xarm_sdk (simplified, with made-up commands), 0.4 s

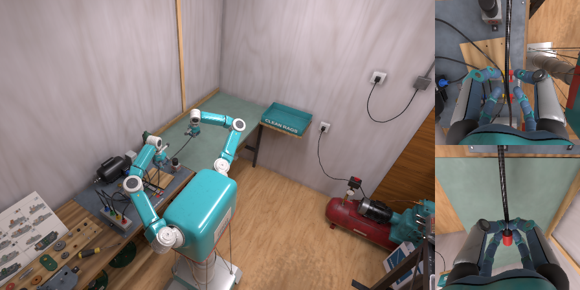R 377 -462 1120, 23 -20 -95, 62 -73 30, 14, tips 0 -10 122, 9 0 121, 0 18 124, -17 0 124. L 404 -146 1079, -2 -17 -99, -76 -64 12, 35, tips 0 24 123, 24 0 123, 0 -24 123, -24 0 123. Base. Camera -421 681 2226, 35 -67 -65, -87 -49 4
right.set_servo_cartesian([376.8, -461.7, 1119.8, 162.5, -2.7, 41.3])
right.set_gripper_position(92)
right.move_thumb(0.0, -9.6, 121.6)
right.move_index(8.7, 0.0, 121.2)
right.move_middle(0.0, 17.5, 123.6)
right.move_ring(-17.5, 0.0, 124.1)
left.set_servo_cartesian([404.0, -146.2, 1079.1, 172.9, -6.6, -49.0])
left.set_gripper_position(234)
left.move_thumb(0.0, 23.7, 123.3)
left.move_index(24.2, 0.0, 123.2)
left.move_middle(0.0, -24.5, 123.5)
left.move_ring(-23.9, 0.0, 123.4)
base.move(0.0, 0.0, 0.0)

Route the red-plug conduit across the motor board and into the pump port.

right.set_servo_cartesian([376.7, -462.1, 1119.9, 162.5, -2.7, 41.2])
right.set_gripper_position(0)
right.move_thumb(0.0, 11.3, 107.4)
right.move_index(-19.3, 0.0, 98.4)
right.move_middle(0.0, -19.2, 97.3)
right.move_ring(19.9, 0.0, 96.9)
left.set_servo_cartesian([405.0, -147.5, 1073.1, 173.2, -6.9, -48.3])
left.move_thumb(0.0, 24.5, 123.3)
left.move_index(24.6, 0.0, 123.3)
left.move_middle(0.0, -25.0, 123.7)
left.move_ring(-24.1, 0.0, 123.3)
base.move(0.1, 0.0, 0.0)
